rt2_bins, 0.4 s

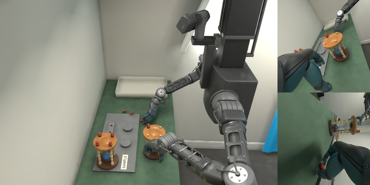R 425 -254 17, 70 9 -71, -12 99 0, 19, tips 15 23 124, 15 70 125, 6 44 74, -10 40 66. L 347 218 176, 0 -1 -100, -57 82 -1, 66, tips 15 -7 124, 21 -87 126, 4 -88 125, -12 -88 122. Base. Camera 373 1136 1184, 5 -83 -56, -100 -5 -1

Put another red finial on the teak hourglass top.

0 133 128 124 128 128 128 205 128 128 128 128 128 128 128 128 128 128 128 128 128 128 128 128 128 128 79 128 128 128 128 128 128 128 128 128 128 128 128 128 128 128
